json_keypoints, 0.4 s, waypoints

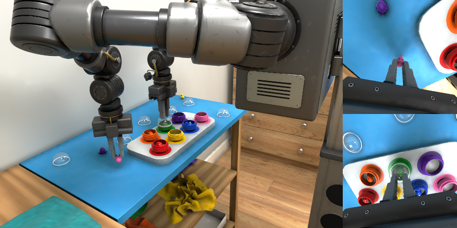R 468 16 86, 1 0 -100, 0 -100 0, 14. L 464 272 54, 0 0 -100, -75 -66 0, 14. Base. Camera -100 757 475, 54 -75 -39, -82 -57 -6
{"right": {"points": [466.6, 15.0, 206.4, 467.8, 32.5, 86.5, 467.7, -1.4, 86.3]}, "left": {"points": [463.8, 271.8, 174.2, 451.4, 260.4, 54.2, 476.8, 282.7, 54.2]}, "base": [0.0, 0.0, 0.000]}

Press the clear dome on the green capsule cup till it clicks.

{"right": {"points": [467.5, 15.3, 207.1, 467.9, 32.6, 87.1, 467.9, -1.5, 87.1]}, "left": {"points": [465.4, 272.2, 173.2, 458.1, 265.2, 53.2, 473.1, 278.4, 53.2]}}
